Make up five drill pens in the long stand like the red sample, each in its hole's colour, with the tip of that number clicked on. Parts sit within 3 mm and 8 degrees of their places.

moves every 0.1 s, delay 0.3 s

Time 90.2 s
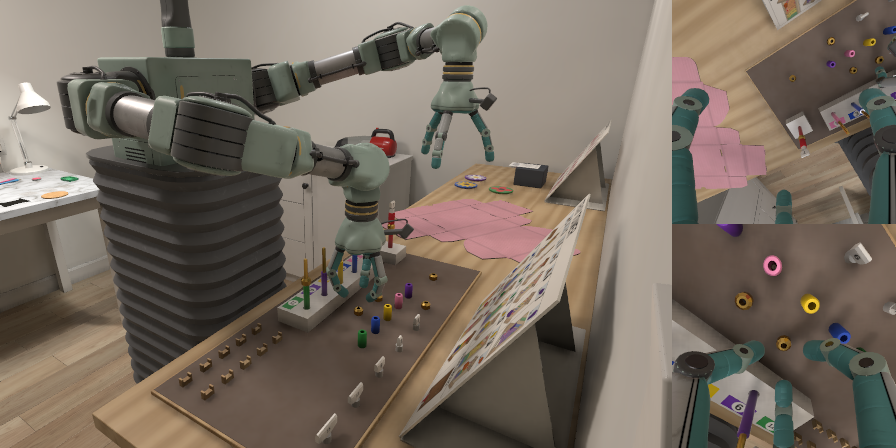C521 R509603432499600500469500405043t500471646i525514647m474514647e457521390 L558544472500600500445500416142t500582647i571459647m429459647e534489539

hold
R498508500t500503500i496498500m504498500 L498502499500499500500t500496500i496502500m504502500
R497518500t500504500 L497505499500498500500t500488500i489506500m511506500
R497523500t500504500i496498500m504498500 L497509498500497500500t500488500i490506500m510506500
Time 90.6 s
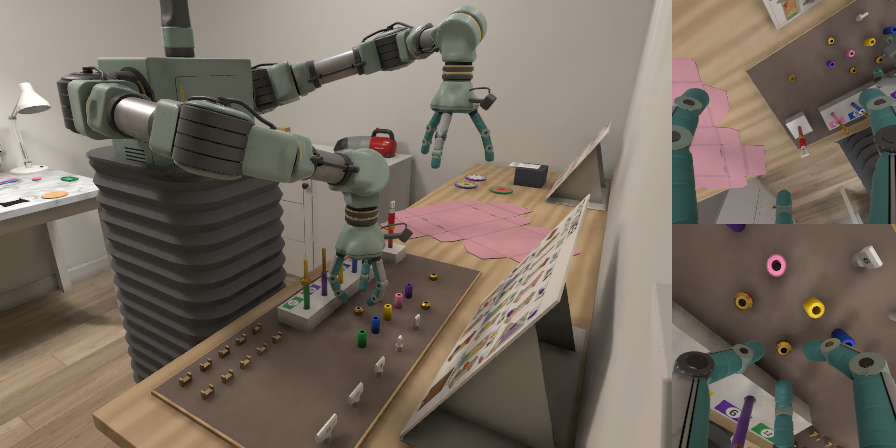C521 R510603431499600500469500405043t500471646i525514647m474514647e457521390 L558543472500600500445500416142t500582647i571459647m429459647e534489539

R498519500500501499500t500504500i496497500m504498500 L497511498500497500500t500490500i491506500m509506500
R499511500t500504500i496497500m504498500 L497513497500497500500t500493500i491506500m509506500
R498506500t500504500i496498500m504498500 L496514498500496500500t500495500i490506500m510506500
Rt500504500i495498500m504498500 L496516498500495500500t500495500i490505500m510505500
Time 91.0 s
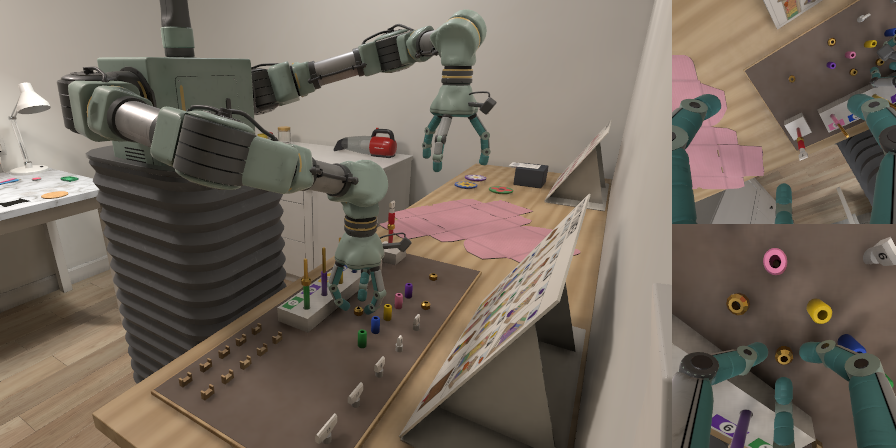C521 R509609431500600500469500405034t500475646i521512647m479512647e457526391 L558546472500600500448500415123t500569647i560465647m440465647e534491539

Rt500504500i495498500m504498500 L496517498500495499500t500494500i490505500m510505500
Rt500504500i495497500m504498500 L497519497500495499500t500493500i490505500m510505500
Rt500504500i495497500m504497500 L496520497500495500500t500492500i490506500m510506500
Rt500504500i495497500m504497500 L496520497500495500500t500492500i490506500m510506500
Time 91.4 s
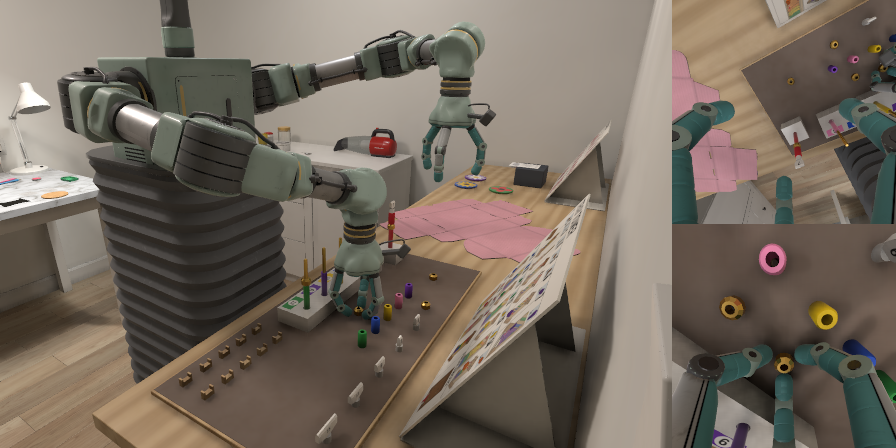C521 R509611431500600500468500405022t500481646i516509647m484510647e457527391 L557553471500600500453500412098t500561647i547473647m453473647e535494538

R499497500t500504501i495497500m504497500 L496520497500495500500t500491500i490506500m510506500
R499489500t500501499i497498498m503498498 L496520498500494500500t500491500i490506500m510506500
R498478501500503500500t500506496i491494494m509495494 L497521498500494500500t500491500i489506500m511506500
R498465501500509500500t500511493i485491490m515492490 L497521498500494500500t500489500i495503500m505503500
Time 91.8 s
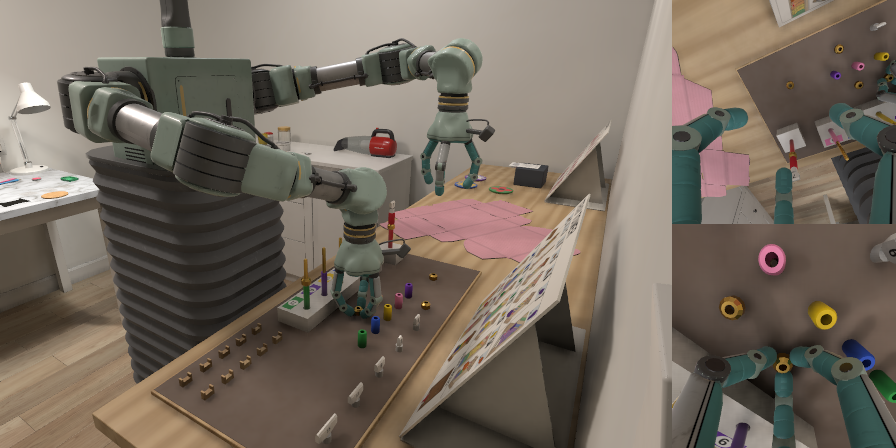C521 R509611431500600500468500405016t500484647i513507648m486508647e457527391 L557560470500600500458500409076t500552647i537478647m463478647e536499538

R495457501501516500500t500513494i484491490m516491491 L497521498500495499500t500488500i495503500m505503500
R493452502501521500500e496478493 L496520497500495499500t500487500i497502500m503502500
R490451503500523500500t500511495i484493491e495477492 L496520498500495500500t500498499i496502499m504502499
R488452505500523500500m516491491 L497520498500494500500t500495498i491505497m509505497
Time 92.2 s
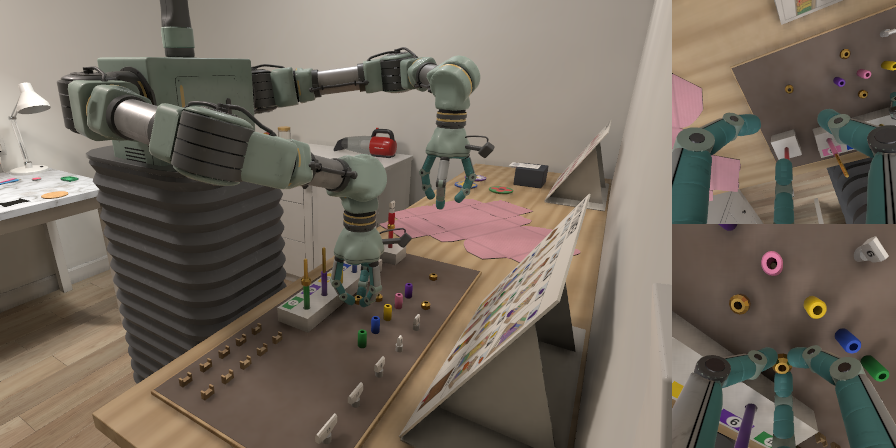C521 R509602432500600500460500408013t500485645i512506646m487507646e456521389 L556567469500600500464500407054t500540647i528483647m472483647e537504537

R485452505500523500500 L498520498500494500500t500497499i498501499m502501499
R482455507500522500500 L497521498500494500500t500491499i493504498m507504498
R477457509500522501500 L497521499500495500500t500489497i490506496m510506496
R472462511500522501500 L497520499499495499500t500501501i502499501m498499501
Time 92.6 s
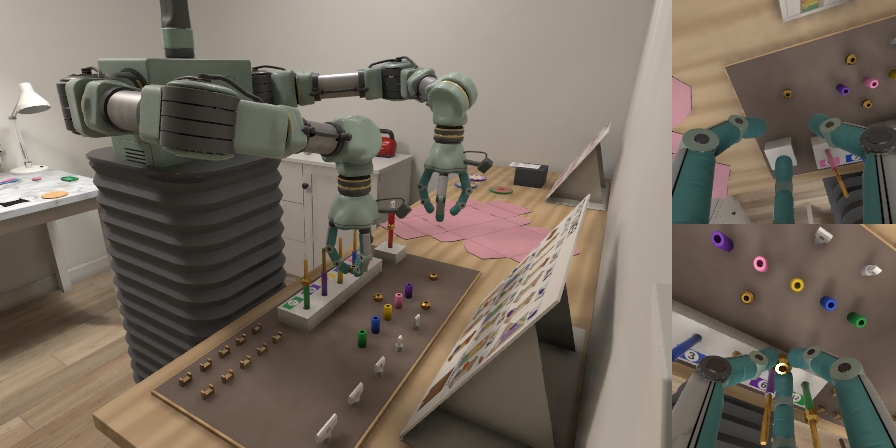C521 R506585433501600500437501423013t500485646i511506646m487507646e454512386 L556575469500600500471500404039t500532646i522487645m478487645e537509537

R469470512500522500500 L497521499500495499500t500503501i507496502m493496502
R473490511500520500500 L497521499500494499500t500505502
R481506507500516500500 L497521499500494500500t500501501
R489512504501510501500 L498520499500494500500
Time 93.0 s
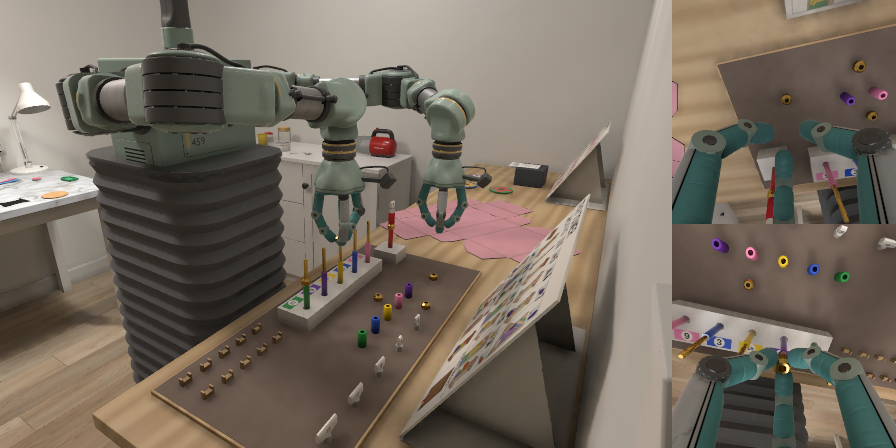C521 R497572436500600500419500442013t500485646i511506646m487507646e451505384 L555583468500600500477500403035t500528646i521488645m480488645e538514536

L499520499500495500500
R498502501 L499519499500495500500
L498518499500495500500
L498516499499496500500
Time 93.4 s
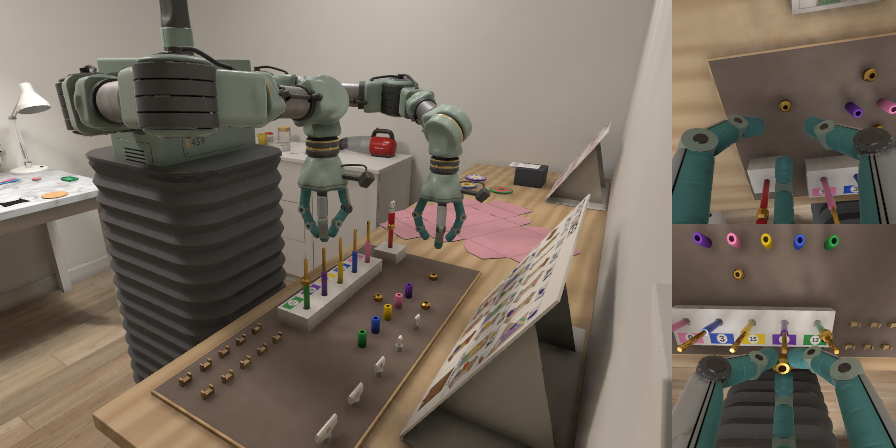C521 R492574438500600500411500455013t500485646i511506646m487507646e450508383 L555590468500600500484500401043t500530647i525485646m475485646e537519535

L498515500500496500500
L498513500500497499500
L498512500500497499500
L498510500500497500500
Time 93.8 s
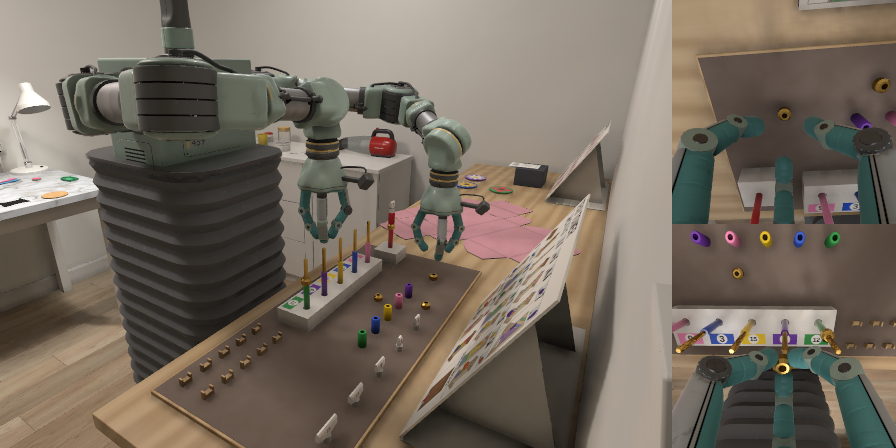C521 R492574438500600500411500455013t500485646i511506646m487507646e450508383 L555597467500600500489500401043t500529647i525485646m475485646e537523534

L499508500500497500500
L499506500
Ri484494491m516490490 L499505500500498500500
L499503500
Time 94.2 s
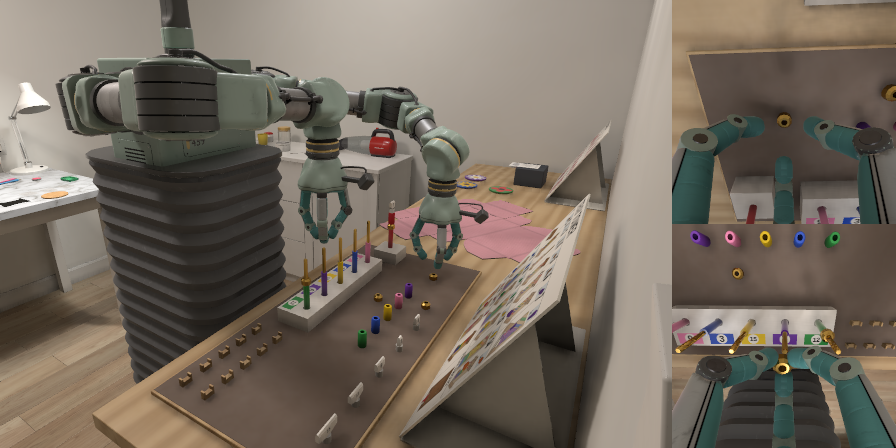C521 R492574438500600500411500455013t500485646i511506646m487507646e450508383 L555601467500600500493500400043t500529647i525485646m475485646e537525534

hold
hold
hold
hold
